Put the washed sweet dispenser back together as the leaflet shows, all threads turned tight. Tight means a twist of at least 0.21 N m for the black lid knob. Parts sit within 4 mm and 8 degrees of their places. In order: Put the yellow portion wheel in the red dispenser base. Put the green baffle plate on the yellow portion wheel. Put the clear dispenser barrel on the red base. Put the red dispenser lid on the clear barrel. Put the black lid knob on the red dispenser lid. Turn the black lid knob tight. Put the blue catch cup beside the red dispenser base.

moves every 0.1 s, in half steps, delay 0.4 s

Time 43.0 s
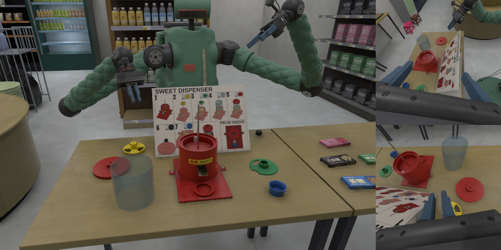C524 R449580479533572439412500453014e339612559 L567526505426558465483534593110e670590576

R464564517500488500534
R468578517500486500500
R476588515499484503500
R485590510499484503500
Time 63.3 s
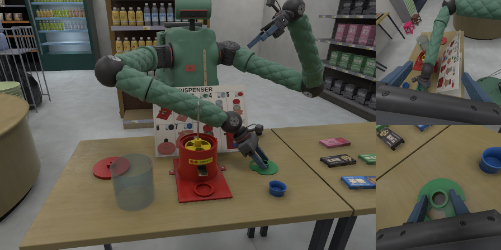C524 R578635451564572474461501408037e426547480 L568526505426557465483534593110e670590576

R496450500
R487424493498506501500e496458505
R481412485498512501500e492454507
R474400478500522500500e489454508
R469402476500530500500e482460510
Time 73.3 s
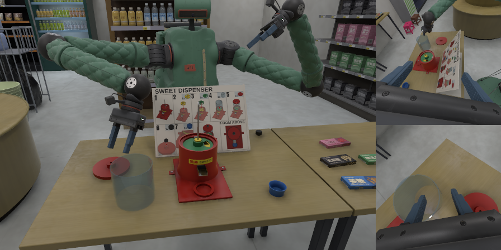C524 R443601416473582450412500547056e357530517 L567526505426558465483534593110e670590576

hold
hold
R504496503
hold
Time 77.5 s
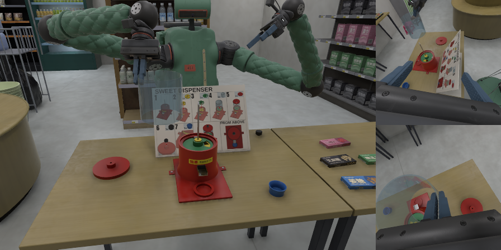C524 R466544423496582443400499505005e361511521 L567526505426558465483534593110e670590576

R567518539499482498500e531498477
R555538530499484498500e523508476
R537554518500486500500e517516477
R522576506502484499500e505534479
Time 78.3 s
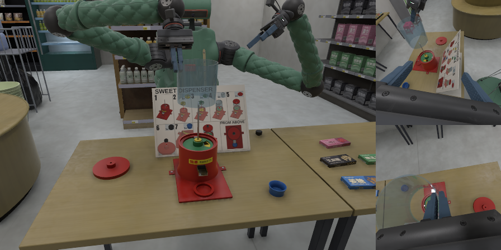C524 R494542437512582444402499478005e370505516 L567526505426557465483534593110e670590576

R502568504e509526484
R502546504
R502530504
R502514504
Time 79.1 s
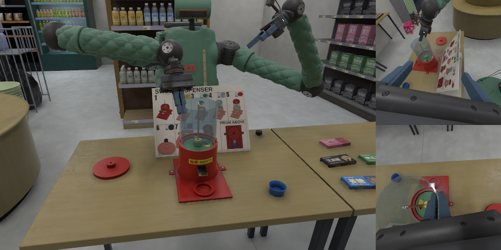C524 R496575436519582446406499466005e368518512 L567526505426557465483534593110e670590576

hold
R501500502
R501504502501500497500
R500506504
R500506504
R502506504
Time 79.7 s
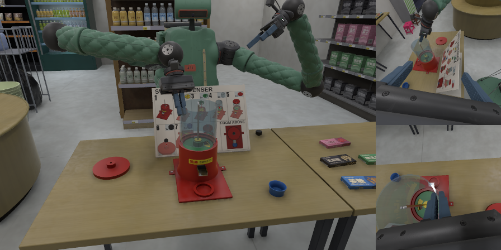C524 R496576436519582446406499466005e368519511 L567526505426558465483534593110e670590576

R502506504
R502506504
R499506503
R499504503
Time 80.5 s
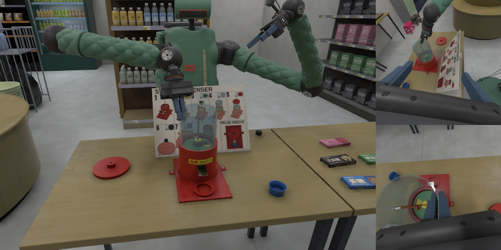C524 R496581436519582446406500466005e368521511 L567526505426558465483534593110e670590576

R501496502500500500521
hold
hold
hold
hold
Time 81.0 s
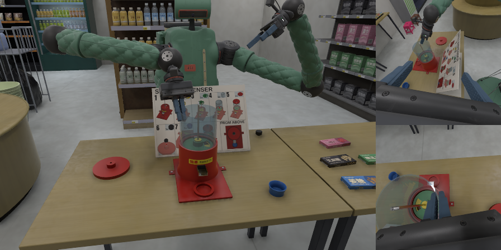C524 R496581436519582446406500466005e368521511 L567526505426558465483534593110e670590576

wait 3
R502472504e509490495
R502448504e509478500
R502438504
R497442504
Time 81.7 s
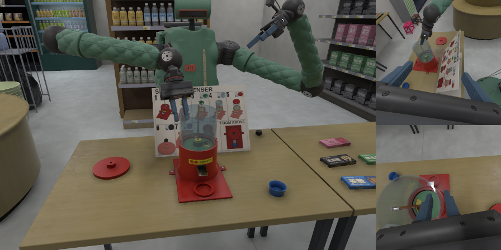C524 R496581436520582446406501466026e368521511 L567526505426558465483534593110e670590576

R485456506
R466470509500504500540
R438480515500514500540e468508524
R414490522500522500540e457512534
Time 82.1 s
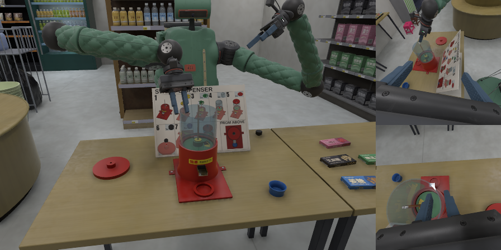C524 R496573436520582446406501466026e368518512 L567526505426557465483534593110e670590576

R402502526501530502525e452520537
R396514527501536502500e456528535
R400532525501540502500e458534532
R408550523503538501500e466538525
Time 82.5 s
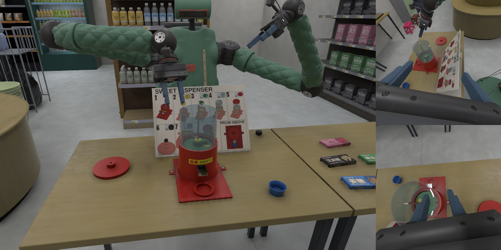C524 R488566438517582446404501471051e362518517 L567526505426557465483534593110e670590576

R416566521503538501500e473534521
R423572521501538502500
R431576519501538502500
R434580520500538500500
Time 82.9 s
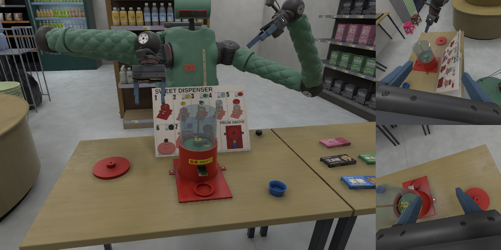C524 R466570443503582443400500496076e350524527 L567526506426557465483534593110e670590576

R437584518500538500500
R439586517503538501500e500524496
R441586514503538501500e502516492
R445584512500534500500
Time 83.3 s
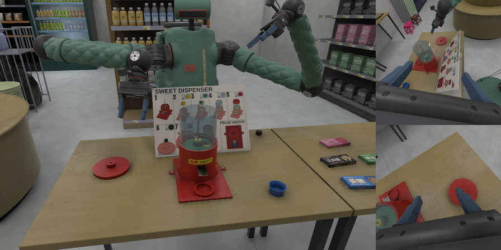C524 R446589447484583447404500528076e341535534 L567526505426557465483534593110e670590576

R454578507500524500500e498534496
R464566501500514500500e500534496
R478548496500508500500
R486534496
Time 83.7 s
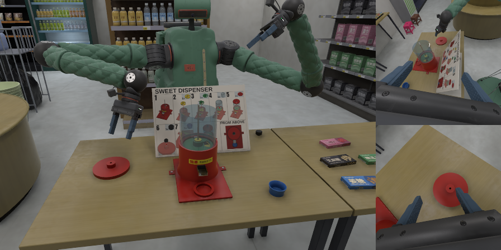C524 R434606450472584453414500551076e340539535 L567526505426558465483534593110e670590577

R495516498
hold
hold
hold
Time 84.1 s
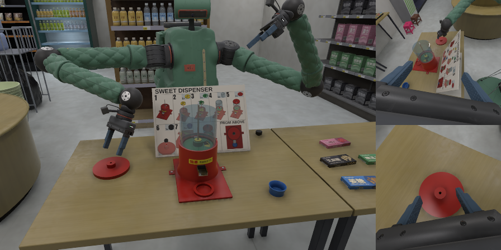C524 R426622449466584458422500563076e338546535 L567526505426558465483534593110e670590576

R494508494
R491520487500500500474
R492532489
R494532494
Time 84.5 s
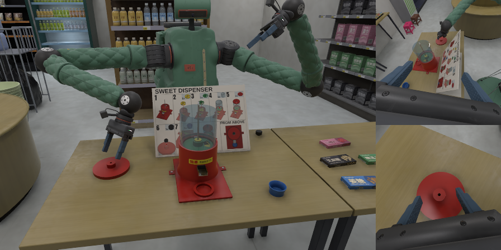C524 R425624449466584457422500563076e338547536 L567526505426557465483534593110e670590576

R498526496
R501518502500498500500
R502508504
hold
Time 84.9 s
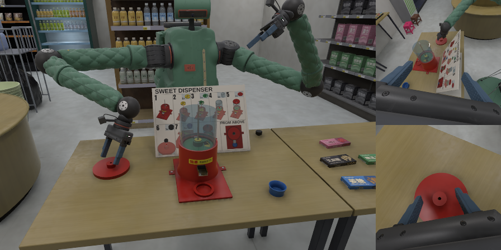C524 R423630447466584458422500563061e339548535 L567526505426558465483534593110e670590576

hold
R501496502500500500475
hold
hold
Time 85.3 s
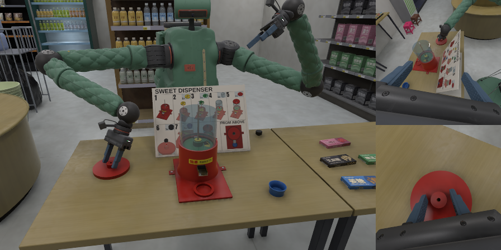C524 R423634446466584458422500562050e339549534 L567526505426558465483534593110e670590576

hold
hold
hold
R501496502500500500490
hold
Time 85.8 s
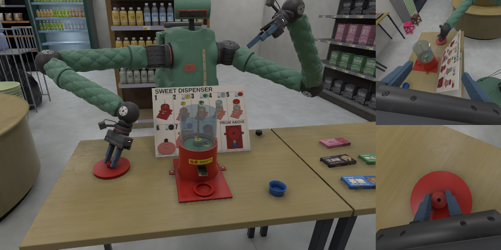C524 R423634446466584458422500562031e339549534 L567526505426558465483534593110e670590576

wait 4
R502472504
R505448502e504484495
R519424501498496501500e509476491
R532408501498490501500e509474491
R543400500500482500500e510472490
R551400497500476500500
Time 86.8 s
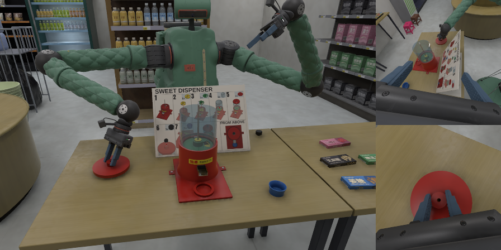C524 R423630446466584458422500562031e339549534 L567526505426558465483534593110e670590576

R554402498500472500500
R555402497500472500500
R558402498500472500500
R559404500500470500500e523462479
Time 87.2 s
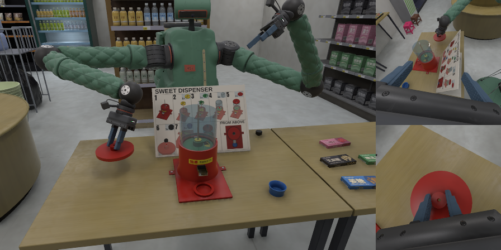C524 R432609446472584453414500552031e340542534 L567526505426557465483534593110e670590576

R561404499500470500500e526458477
R563406498500472500500e529462473
R567408498500472500500e534460470
R572412498499472498500e537458468
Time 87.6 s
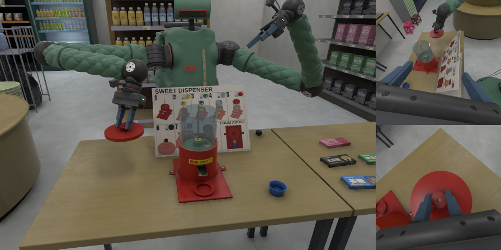C524 R443591445481584449406500534031e342538533 L567526505426558465483534593110e670590576

R579416498499470498500e543456466
R583422498500470500500e548454463
R590432499498470501500e557454458
R598444500498472501500
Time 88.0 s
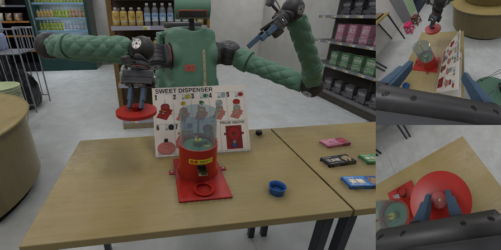C524 R459569444494584446401500510031e348527528 L567526505426558465483534593110e670590576

R606460499500472500500
R606480499499472498500
R606494497499474498500e571478450
R597504498500480500500e572480452
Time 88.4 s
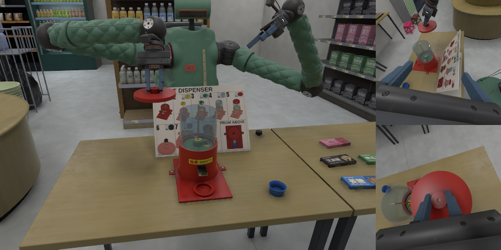C524 R479554443506584446401499488031e359517520 L567526505426558465483534593110e670590576

R581514499500486500500e565490456
R564522501499492498500e555496463
R537524501e536506474
R515522503e522512481
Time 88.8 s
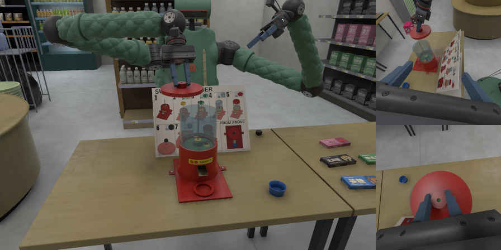C524 R501553442516584449405499470031e373512511 L567526505426558465483534593110e670590576

R502514504
hold
hold
hold
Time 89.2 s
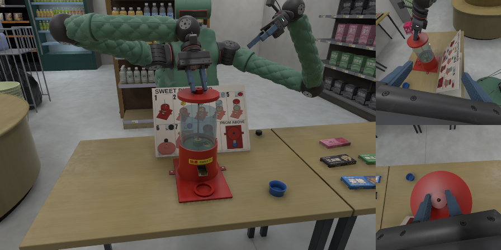C524 R511559442518584449406500466031e379512506 L568526505426557465483534593110e670590576

hold
R502500504
R502506504
R501508502
R499506503
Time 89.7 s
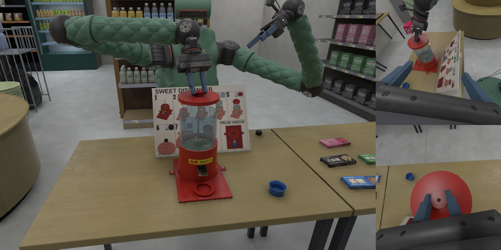C524 R511560442518584449406500466031e379512506 L568526505426557465483534593110e670590576

R499506503
R500508504
R502508504
R501508502
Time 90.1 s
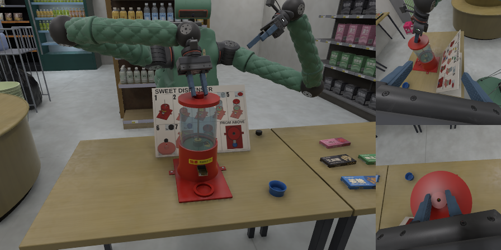C524 R511562442518584449406500466031e379513506 L567526505426557465483534593110e670590576

R499508503
R499506503
R500506504
R502508504
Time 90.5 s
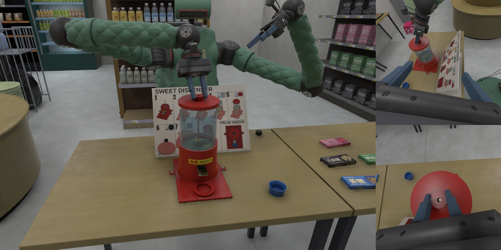C524 R511564442518584449406500466031e379514505 L567526505426557465483534593110e670590576

R501508502
R501506502
R500506504
R500506504
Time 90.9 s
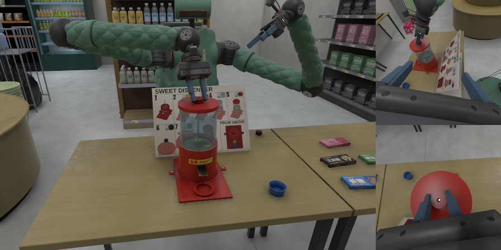C524 R511566442518584449406500466031e379515505 L567526505426557465483534593110e670590576

R501506502e510502493
R501508502e510502493
R501508502
R499506503
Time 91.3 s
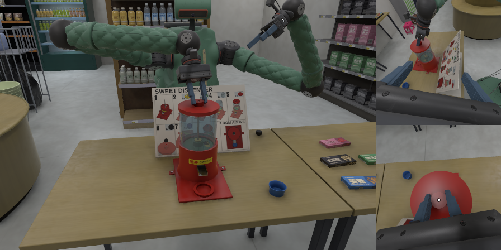C524 R511569442518584449406500466031e379516505 L567526505426557465483534593110e670590576

R499504503
R499502503
hold
hold
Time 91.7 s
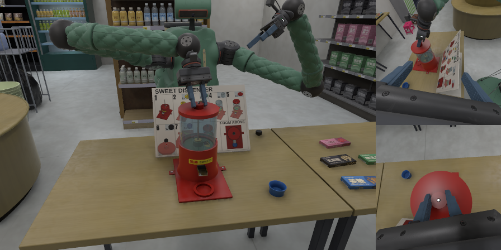C524 R511571442518584449406500466031e379516504 L567526505426557465483534593110e670590576

R502496504
hold
R501498502500498500519
hold
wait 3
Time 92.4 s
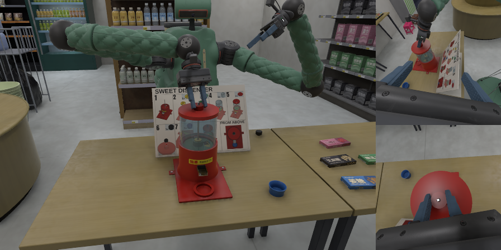C524 R511572442518584449406500466031e379517504 L567526505426557465483534593110e670590576

hold
R495478516 L507522508501498497500
R489460531 L511548512503496496500
R481450536 L518572517506490490500
R467448531e477486521 L524586519511482483500
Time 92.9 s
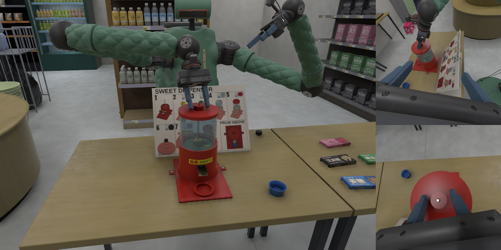C524 R511572442519584449406500466050e379517504 L567526505426557465483534593110e670590576

R446440527 L526592518515478478500
R430434522 L526590518517476477500
R420440516498502501500 L525590516517476477500
R414446513497502499500 L526590518520478478500
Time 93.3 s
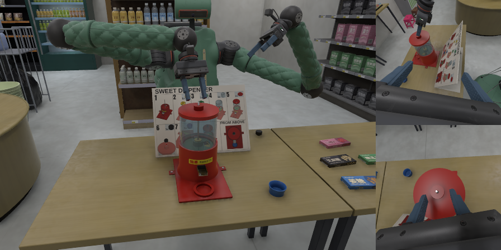C524 R507565447519584449406500466050e375516507 L570539508431563463479532593110e673593583

R409452513e437520552 L527590520520478478500
R404460516e436526555 L527590520522478477500
R404470516498500501500e440536553 L528588521522478477500
R401478515497500499500e441546555 L528592523523478479462
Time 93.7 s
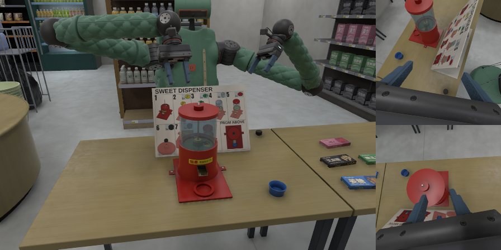C524 R489550452519583448406500466050e359517520 L577562511452579462466523591110e680594595

R415486514e450540550 L526590522524480480500
R425490513498500501500 L525592521525480479500e505498509
R442494511 L526596522525480479500e506484506
R457496509 L526592522525480479500e509476504
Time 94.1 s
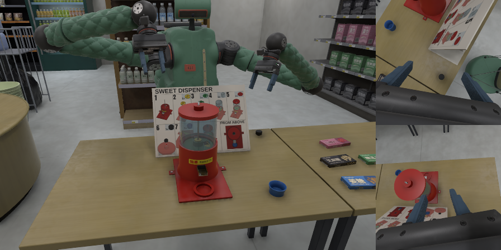C524 R470544454519583447406500466050e347522530 L582580515470590469455516588110e682594599

R478496505 L523594522526480481500e505480497
R495496503 L517592518524484485500e501484493
L511588512519488490500e501488493
L506574506512492493500e497504495
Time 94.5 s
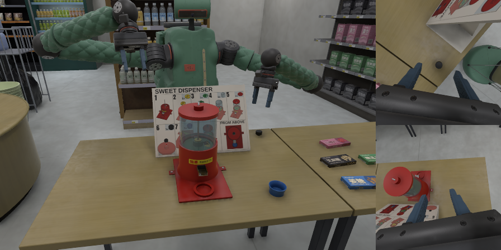C524 R454543456519582446406500466050e336532543 L588604520490599486442506582072e684592603

L499552503
L495536498
L496518497
L498504501
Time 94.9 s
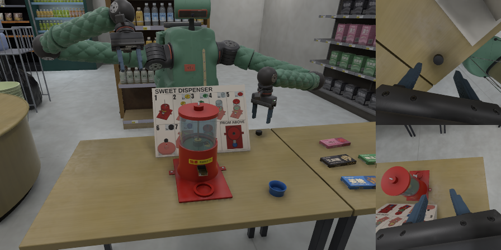C524 R453543456519582446406500466050e335532543 L590623522500600500435500576072e685590603

hold
hold
hold
hold
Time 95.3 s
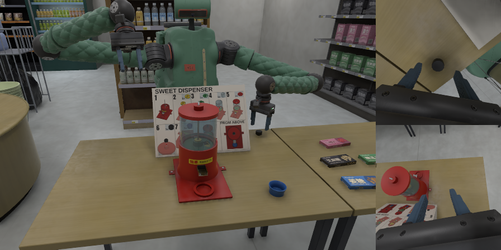C524 R453543456519582446406500466050e335532543 L589628522500600500435500576072e684592602

L502496504
L502494504
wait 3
Le501490493
Le508468493
